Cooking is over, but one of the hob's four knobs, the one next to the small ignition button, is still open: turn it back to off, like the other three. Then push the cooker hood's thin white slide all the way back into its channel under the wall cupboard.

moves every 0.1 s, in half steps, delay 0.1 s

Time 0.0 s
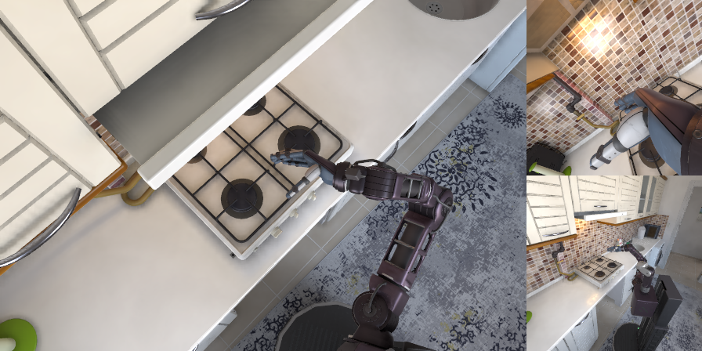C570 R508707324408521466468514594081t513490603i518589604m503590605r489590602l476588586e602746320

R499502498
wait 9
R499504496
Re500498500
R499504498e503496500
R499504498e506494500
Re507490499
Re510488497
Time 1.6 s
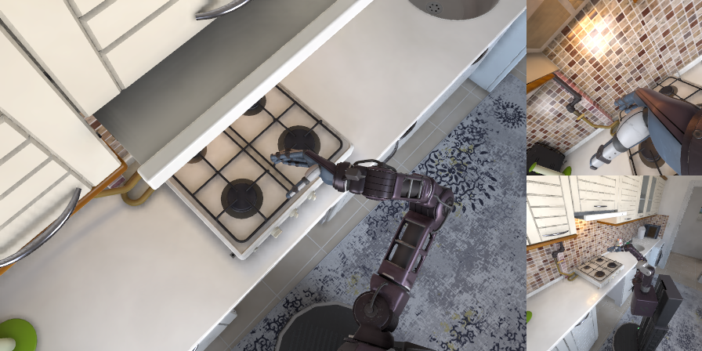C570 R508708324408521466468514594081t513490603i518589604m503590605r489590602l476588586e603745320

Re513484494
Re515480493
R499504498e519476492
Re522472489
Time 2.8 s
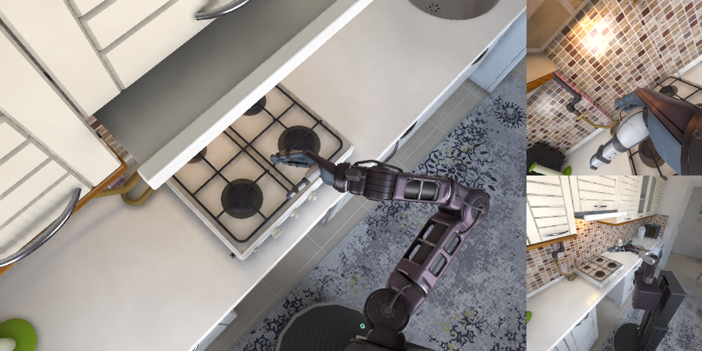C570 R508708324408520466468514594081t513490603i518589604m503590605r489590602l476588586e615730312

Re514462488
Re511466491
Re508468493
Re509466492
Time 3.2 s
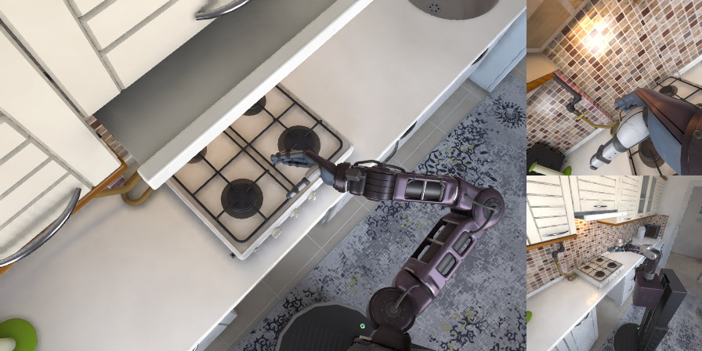C570 R508708324408521466468514594081t513490603i518589604m503590605r489590602l476588586e618721309

Re508468493
Re506470495
Re505472496
Re505470496
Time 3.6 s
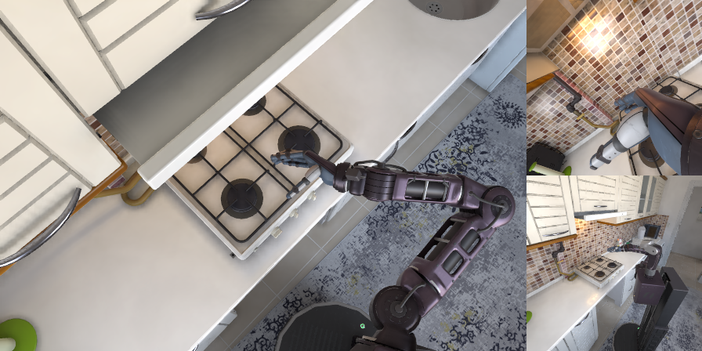C570 R508708324408521466468514594081t513490603i518589604m503590605r489590602l476588586e620716308

Re503470497
Re503468497
R497502497e503470497
Re502472499
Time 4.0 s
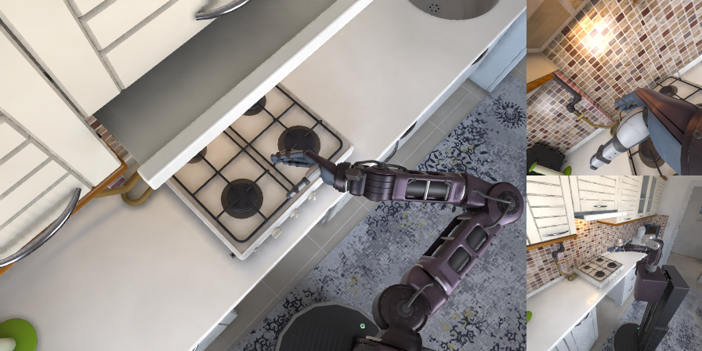C570 R508708324408521466468514594081t513490603i518589604m503590605r489590602l476588586e621710307

Re502478499
Re500482500
hold
Re500486500
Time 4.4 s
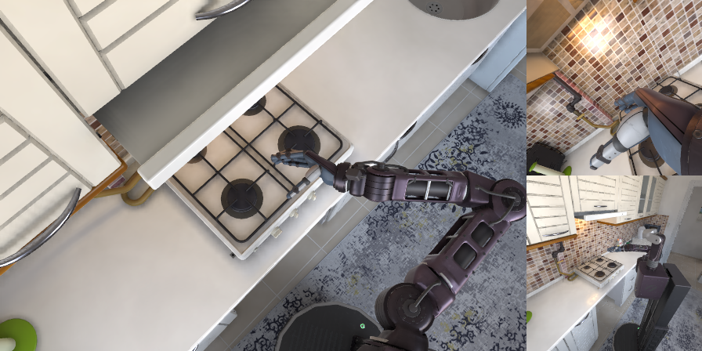C570 R508708324408521466468514594081t513490603i518589604m503590605r489590602l476588586e621707307

R497502497
Re500486500
hold
hold
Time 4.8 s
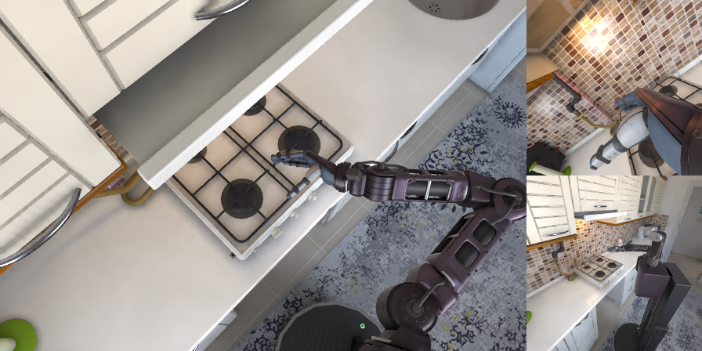C570 R508708324408521466468514594081t513490603i518589604m503590605r489590602l476588586e621705307

hold
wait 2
Ri499500500m500489500r500496501
Ri497500500m500467492r500476499l501487505
Ri496500500m501452473r501449481l504461502
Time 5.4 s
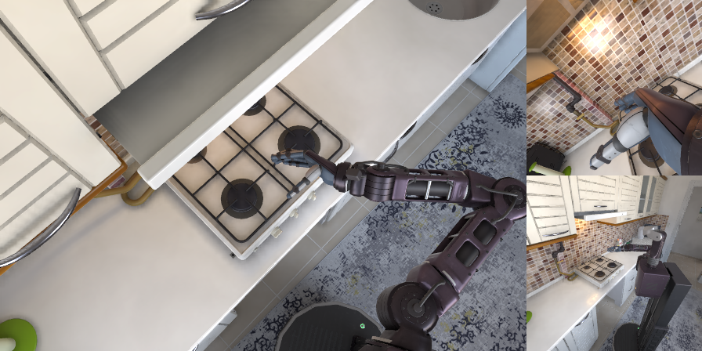C570 R508708324408521466468514594081t513490603i518589604m503587605r489589602l476588586e622705307

Ri496500500m502461461r502451459l506447481
Rm502481466r503472456l505460461
Rm501495482r502493472l503484465
Rr500500490l501499483
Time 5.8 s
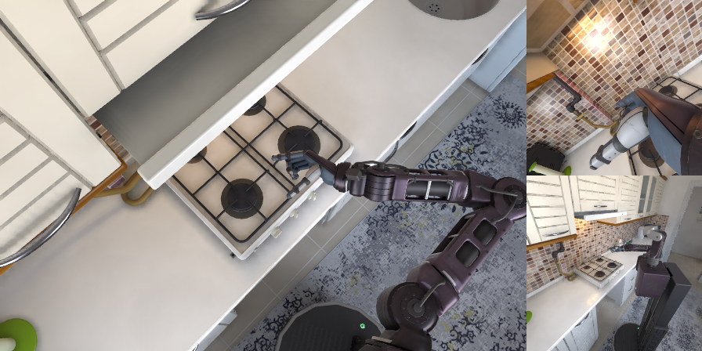C570 R508708324408521466468514594061t513490603i513588604m505537565r492534561l482531561e621705307

Rr500500498l500502495
R495504497503498497500t500509501i500490501r500500499l500501497
R489510496512492495500t500512501i500488501
R482520494521486490500t500514501i500487501
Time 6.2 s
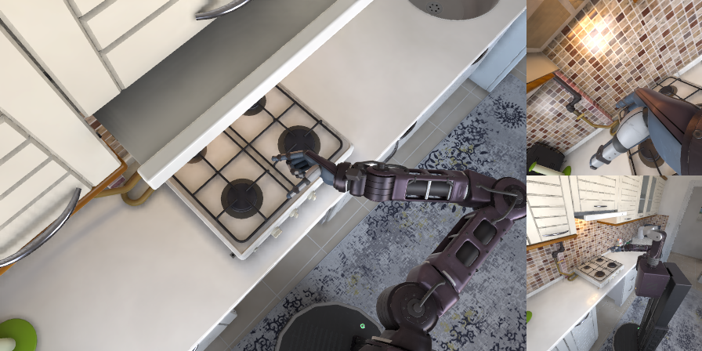C570 R508708324409522466468513594057t513491604i513585605m505537563r492534556l482533551e621705307

R475532495531478487500t500509500i500494500
R467540492541468480500t500510500i500491500m500500499r500500499l500500499
R457550490553460476500t500503500i500500499m500500499r499500500
R451556486559456473500t500510500i500492500r500500499
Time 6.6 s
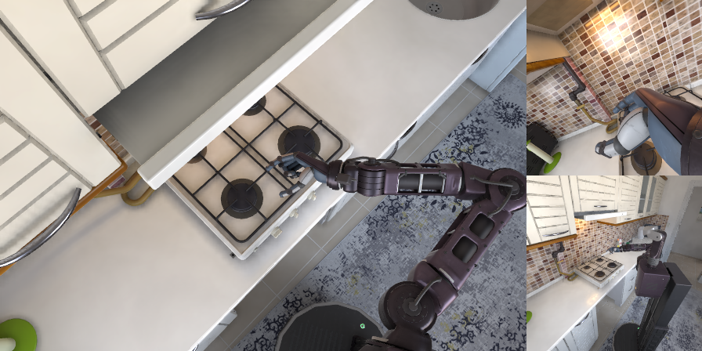C570 R504715322420541457451495587033t513508605i513570606m505537562r492534555l482533550e614694313

R452558483557456477500t500499500i500501500m500500501r500500501
R456556482553456481500t500499500m500500501l501500501e425436530
R462552483545458485500
R467548486535462491500
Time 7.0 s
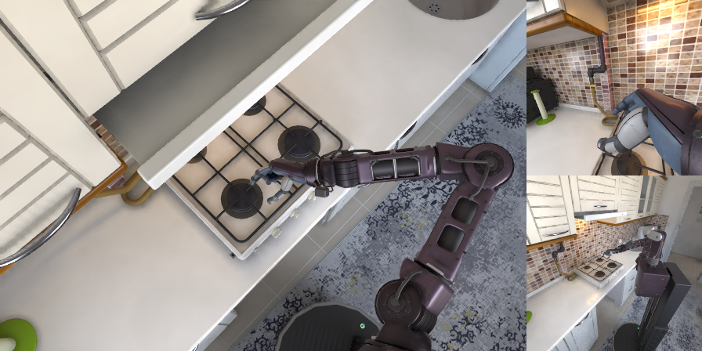C570 R496725320439566456428477565031t513510605i513569606m505537563r492534556l482533550e603685318

R470548484530464495500
R469550482527462498500r500500499
R466564482528452505500
R466580479529440515500e414530532
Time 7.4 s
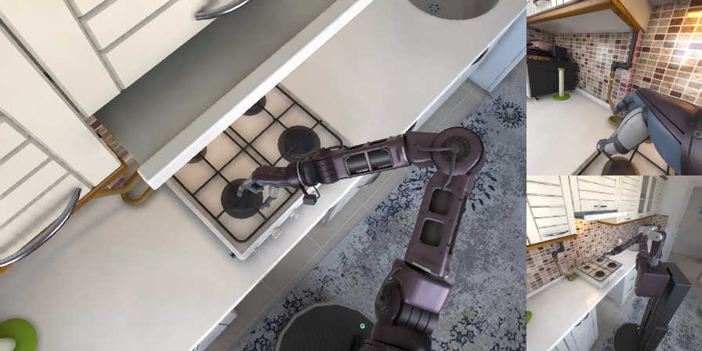C570 R489736317455579459412467533033t513508605i513570605m505537563r492534556l483533550e583677324

R478588477525438532500
R495588478516444547500
R524584479514460562500
R548580480513478571500
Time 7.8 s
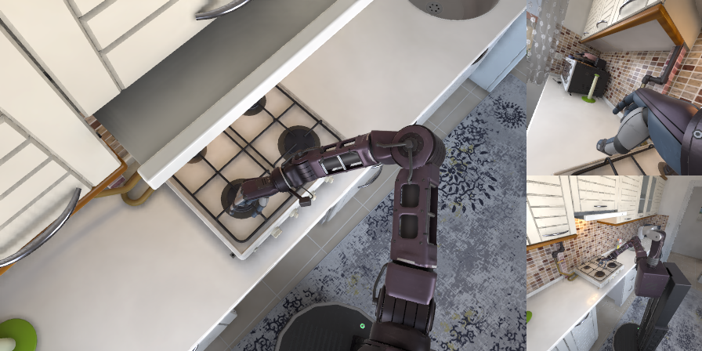C570 R485751313455577454416447493033t513508605i513570605m505537563r492534555l482533550e576692329

R567574474516494571500e552614484
R579568475521508564500e544568481
R587566478524522553500e553548476
R589566484528530542500e567552464
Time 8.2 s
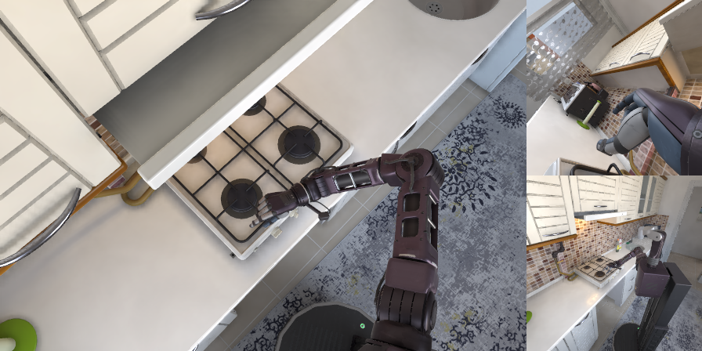C570 R497765310427554458450416479033t513508605i513571605m505537563r492534555l482533550e587718327

R589574487529536531500e576560451
R582578491528538523500
R569574494524536519500
R554566496522532513500
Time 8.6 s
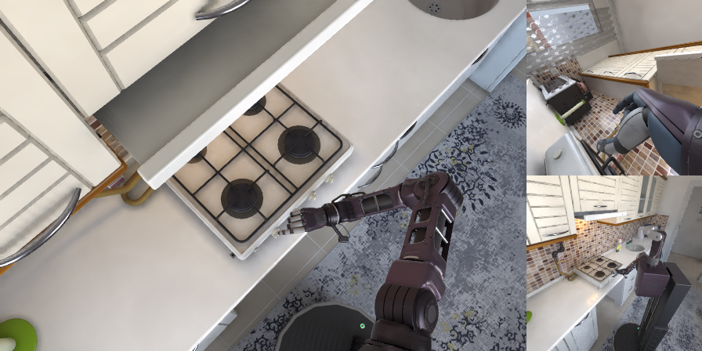C570 R516780308408538491466410471033t513508605i513570605m505537563r492534555l482533550e605735313

R537550497518524508500
R523538499512516505500
R513524500505510503500
hold
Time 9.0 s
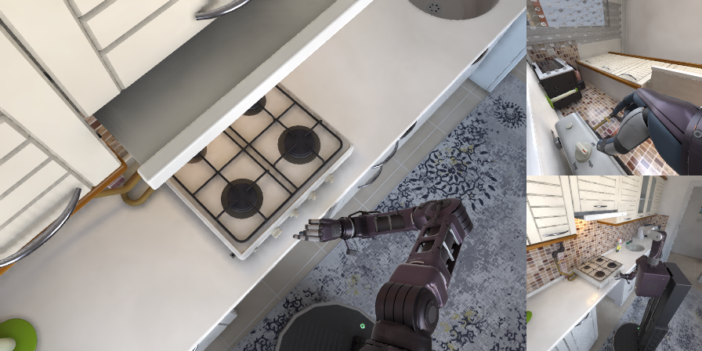C570 R524789308406531509467412466033t513508605i513570605m505537563r492534555l482533550e609743305

hold
hold
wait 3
R496504498
hold
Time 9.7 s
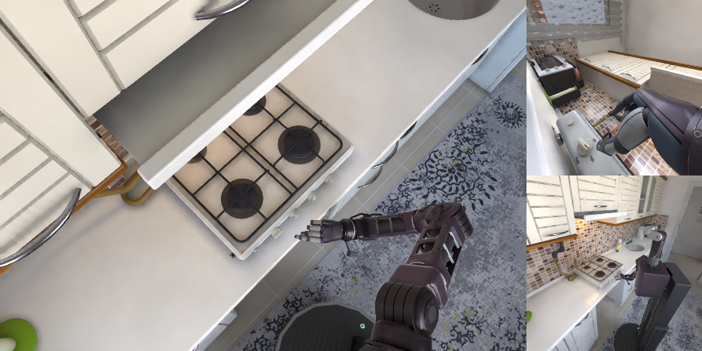C570 R524790309406531511467412467033t513508605i513571605m505537563r492534555l482533550e609743305

R496504498
hold
hold
R499504498t500501500i500499500
R495512497t500504500i500495500
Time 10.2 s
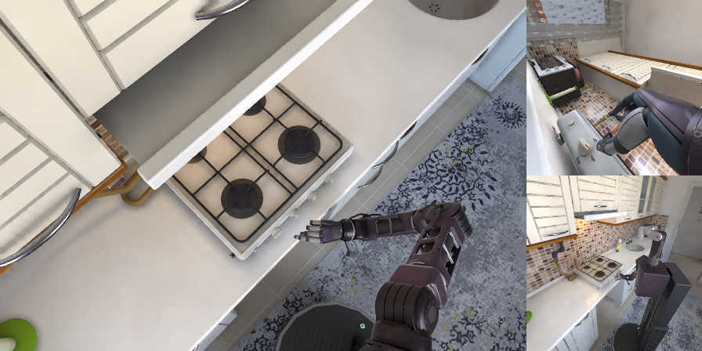C570 R524790308406531510467412467033t513508605i513570605m505537563r492534555l482533550e609743305

R488522495
R479536494502498499500t500504500i500495500
R471546493t500504500i500495500
R459546501t500504500i500495500
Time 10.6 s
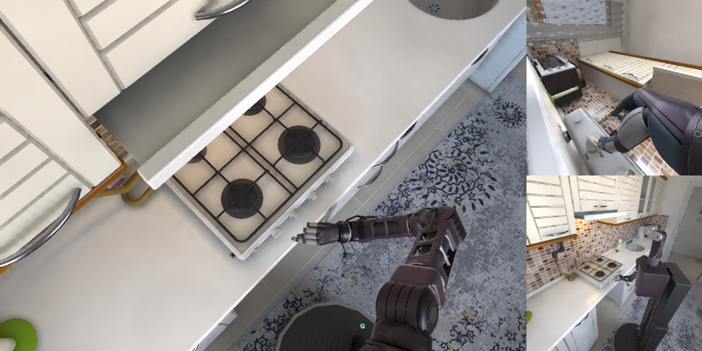C570 R521795308406531510467412466026t513512605i513565606m505537563r492534555l482533550e607747303

R451534508t500504500i500495500
R454518513t500504500i500494500
R461508515t500504500i500494500
R472504513t500505500i500494500
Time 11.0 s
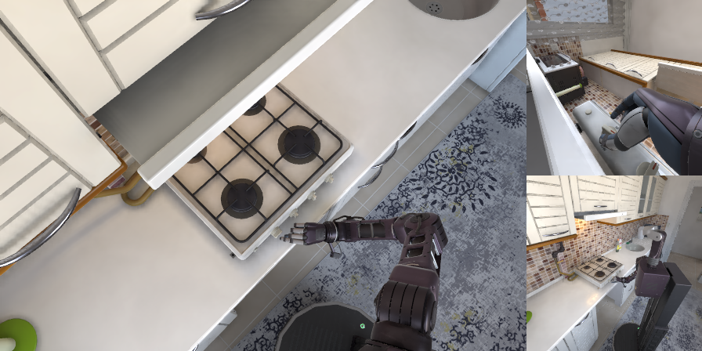C570 R513800310406531510467412466018t513517605i513558606m505537563r492534555l482533550e599755302

R479502510t500505500i500494500
Rt499505500i500494500
R496502501t499505500i500494500
Rt500505500i501494500
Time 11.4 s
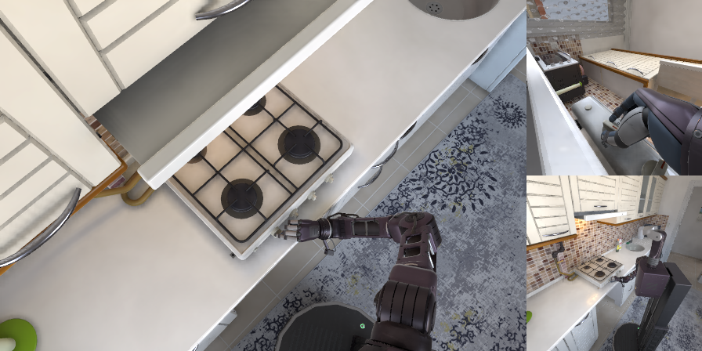C570 R509800311406532510467412466008t512523605i513551606m505537563r492534555l482533550e596756302

Rt500506500
Rt500506500i500499499
Rt500506500i500499499
R497502500505500496500t500502499i500495499
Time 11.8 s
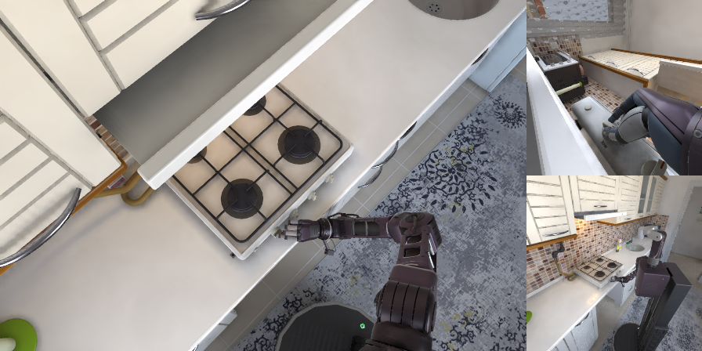C570 R509800311406532510467412466002t513529605i513550606m505537563r492534555l482533550e596756302

R497502497508500493500t502515494i504480493m500500498r500500499l500500499
R497500497514500485500t504529485i507466482m500500497r500500497l500500498
R497502497520500480500t506539475i510460471
R497500497525500476500t505538476m500500497l500500498
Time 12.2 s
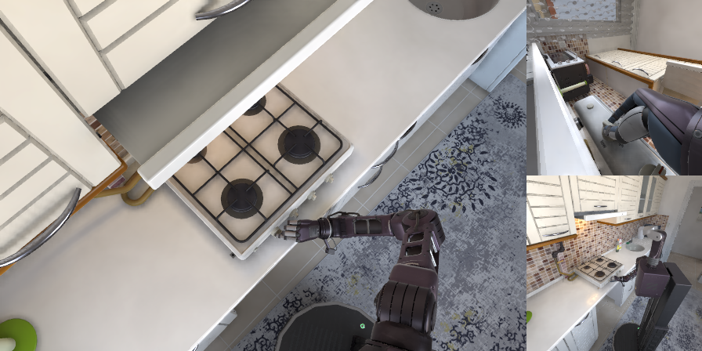C570 R509800311408537512461417460000t513530604i513547606m505537561r492534554l482533549e598754304

R497500497528500474500m500500497r500500498l501500498
R497500497528500471500r500500498
R496500495528500471500m500500497r500500498l500500498
R496500495529500472500
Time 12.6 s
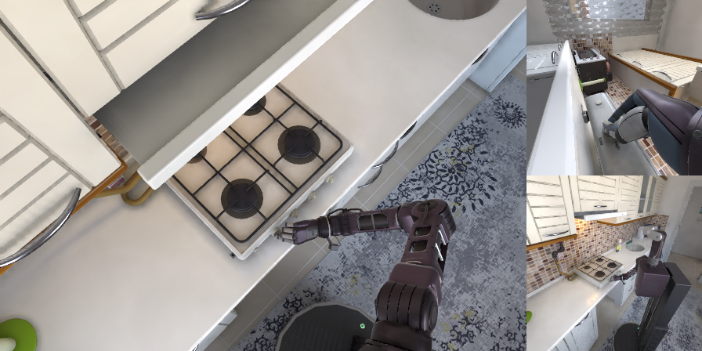C570 R509800311417552522446437445000t513531604i513547606m505537557r492533551l483533547e603745309

R496500495531500471500m500500497r500500498l500500498
R496500495529500472500
R496500495528500471500
R496500495528500471500m500501498r500501498l500501498
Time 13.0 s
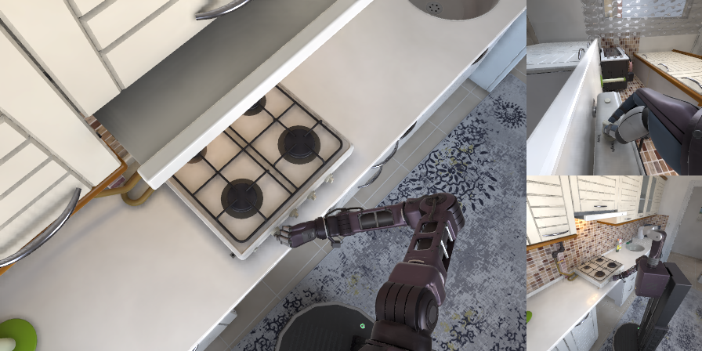C570 R509800311427560532437458435000t513531604i513547606m505537554r492533549l482533545e605741310

R496500495529500472500
R496502495529500472500
R496502495531500471500
R496502495529500472500r499501499l500501500
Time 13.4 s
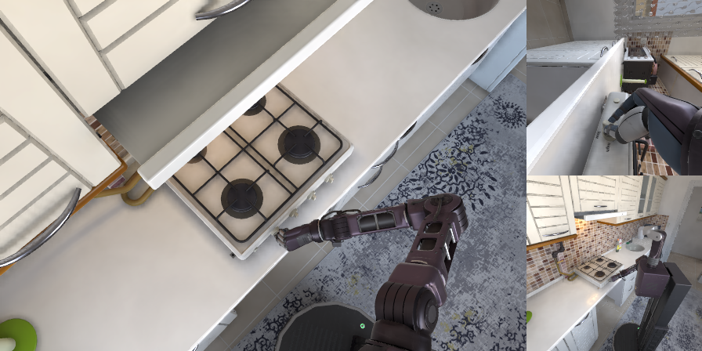C570 R509800311441566547431489429000t513531604i513547606m505538553r492534548l482534543e607740309

R496502495529500472500
R496502495528502471500e493520492
R495502494528502471500
R495502494529500472500
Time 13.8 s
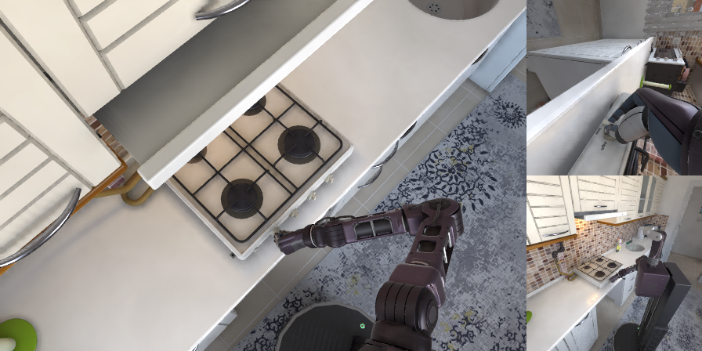C570 R509800311455566560431517430000t513532604i513547606m505538553r491535547l482535543e605745307

R496504495529500472500
R496504495529500472500
R498504494526500472500
R498504494521500479500
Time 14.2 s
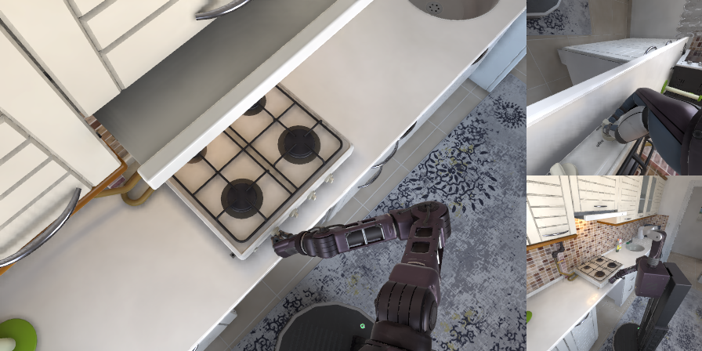C570 R508800311467560572437543435000t515531604i513547606m505538553r491535547l482535543e599749307

R499504496517500483500
Rt501538476i509461472r500501500
R500504497503502495500
hold
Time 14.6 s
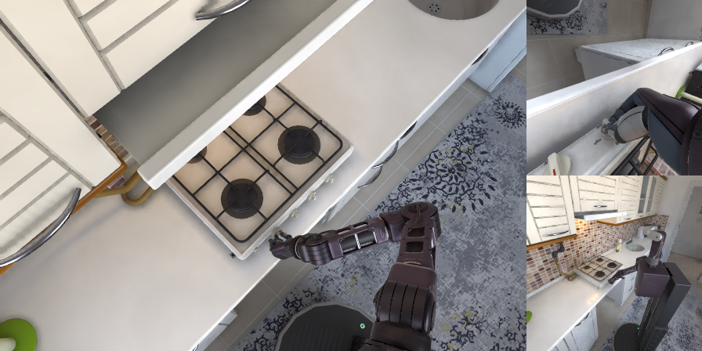C570 R508800311470557577441552438000t517530604i513547606m505538553r491535547l482535543e596751308

hold
Rt500530485i507468481
Rt499511496i502488495
Rt500499500i500501500
R502502499t500498500i500504500
Rt500496499i499505500
